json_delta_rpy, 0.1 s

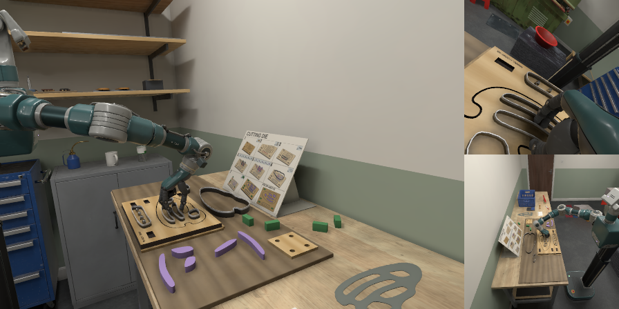R 506 -291 55, -1 1 -100, -99 14 1, 24, tips 15 25 124, 23 64 126, 7 63 125, -10 43 56, -22 42 51. Base. Camera 252 -1223 416, 46 87 -19, 88 -47 -5

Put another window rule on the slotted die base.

{"arm": {"position": {"x": 2.4, "y": 5.7, "z": 11.4}, "rotation": {"roll": 0.0, "pitch": -0.2, "yaw": -3.3}, "grip": 0.33, "thumb": {"thumb_x": -0.2, "thumb_y": -3.9, "thumb_z": 0.2}, "index": {"index_x": 0.0, "index_y": 4.9, "index_z": 0.0}, "middle": {"middle_x": 0.0, "middle_y": 4.3, "middle_z": 0.3}, "ring": {"ring_x": 0.1, "ring_y": -1.7, "ring_z": 2.1}, "little": {"little_x": -0.4, "little_y": -1.0, "little_z": 2.6}}}
